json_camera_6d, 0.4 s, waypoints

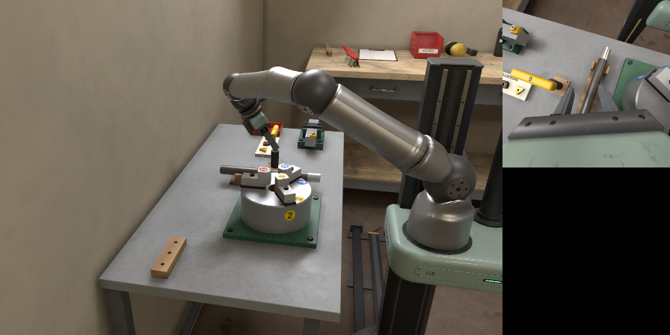R 68 -79 1373, 51 72 48, 22 43 -88, 46. Base. Camera 677, 0 -90 -44
{"arm": {"position": [0.068, -0.079, 1.373], "rotation": [0.832, -0.551, -0.061, 0.219, 0.427, -0.877], "gripper": 0.046}, "base": [0.000, 0.000, 0.000]}

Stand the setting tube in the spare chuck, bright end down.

{"arm": {"position": [0.072, -0.008, 1.397], "rotation": [0.726, -0.541, -0.424, -0.195, 0.429, -0.882], "gripper": 0.046}, "base": [0.000, 0.000, 0.000]}
